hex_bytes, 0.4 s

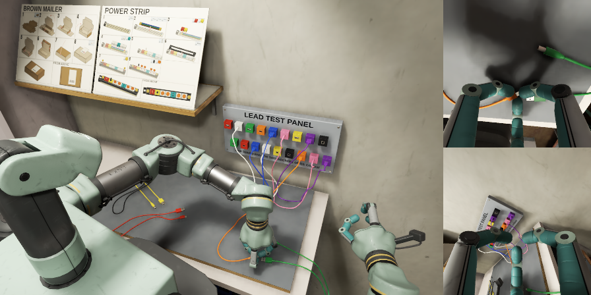R 330 595 545, 17 12 98, -2 99 -12, 19, tips 0 -17 133, 15 9 133, -16 9 133. L 62 785 563, 0 100 -1, 97 0 24, 11, tips 0 12 132, 13 -7 132, -13 -7 132. Base. Camera 799, -3 56 83, 100 6 0

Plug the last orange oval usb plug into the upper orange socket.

800800800800800800DDF8008008008008008008008008008037F9787800800800FFF8007E37ED7DA81D7DF82781E7DF800800800
